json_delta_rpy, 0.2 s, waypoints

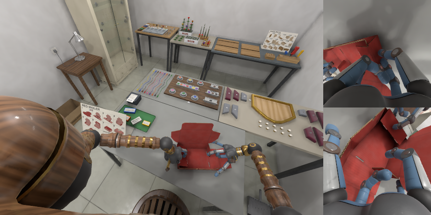R 548 -206 64, -28 78 -56, 94 33 0, 195, tips 0 -129 170, 45 0 179, 0 119 175, 25 0 115. L 432 26 65, 10 -32 -94, -71 65 -29, 50, tips 0 17 179, -26 0 113, 3 -52 177, -27 1 179. Base. Camera 108 27 1030, 60 23 -77, 36 -93 0

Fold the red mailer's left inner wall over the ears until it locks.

{"right": {"position": {"x": -3.3, "y": 8.5, "z": -6.0}, "rotation": {"roll": 0.0, "pitch": -0.1, "yaw": -0.1}, "thumb": {"thumb_x": 0.0, "thumb_y": 0.1, "thumb_z": 0.1}, "index": {"index_x": -0.1, "index_y": 0.0, "index_z": 0.1}, "middle": {"middle_x": 0.0, "middle_y": -0.1, "middle_z": 0.1}, "ring": {"ring_x": 0.1, "ring_y": 0.0, "ring_z": -0.1}}, "left": {"position": {"x": 0.0, "y": 0.1, "z": -0.3}, "rotation": {"roll": 0.1, "pitch": 0.1, "yaw": 0.0}, "thumb": {"thumb_x": 0.0, "thumb_y": 0.0, "thumb_z": 0.3}, "index": {"index_x": 0.1, "index_y": 0.0, "index_z": 0.0}, "middle": {"middle_x": -0.2, "middle_y": 0.9, "middle_z": -0.1}, "ring": {"ring_x": 0.1, "ring_y": 0.1, "ring_z": 0.0}}, "base": {"forward": 0.1, "left": 0.0, "turn_left": 0.0}}
